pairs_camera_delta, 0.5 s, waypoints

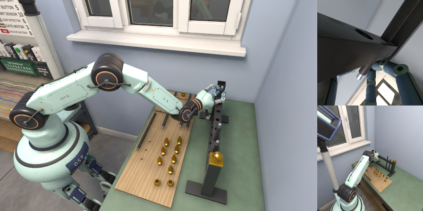R 303 -70 858, 81 -42 41, -59 -52 62, 11, tips 0 -21 146, 8 7 145, -7 7 145. Base. Camera 787, -5 -74 -67

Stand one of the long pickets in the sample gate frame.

position x=-1 y=-7 z=-7 grip=+19 thumb thumb_x=+0 thumb_y=-2 thumb_z=+0 index index_x=+12 index_y=+4 index_z=+2 middle middle_x=-14 middle_y=+5 middle_z=+2 | base forward=+0 left=+0 turn_left=+0.0
